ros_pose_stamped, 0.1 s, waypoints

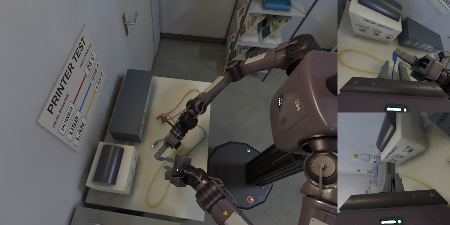R 581 163 137, 55 73 -40, 6 -51 -86, 8. L 528 198 169, 59 -38 -71, -7 -90 42, 26. Base. Camera 491 409 1027, 7 -47 -88, -99 -15 0
right_pose: {position: {x: 0.5809, y: 0.1629, z: 0.1372}, orientation: {x: -0.828, y: 0.119, z: -0.266, w: 0.479}}
right_gripper: {position: 0.0078}
left_pose: {position: {x: 0.5281, y: 0.1984, z: 0.1688}, orientation: {x: 0.925, y: 0.033, z: 0.311, w: 0.217}}
left_gripper: {position: 0.0256}
base: {forward: 0.0000, left: 0.0000, turn_left: 0.000}

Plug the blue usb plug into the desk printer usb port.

right_pose: {position: {x: 0.5806, y: 0.1693, z: 0.1448}, orientation: {x: -0.804, y: 0.180, z: -0.262, w: 0.502}}
right_gripper: {position: 0.0004}
left_pose: {position: {x: 0.5286, y: 0.1990, z: 0.1690}, orientation: {x: 0.925, y: 0.032, z: 0.311, w: 0.217}}
base: {forward: 0.0002, left: 0.0004, turn_left: 0.000}
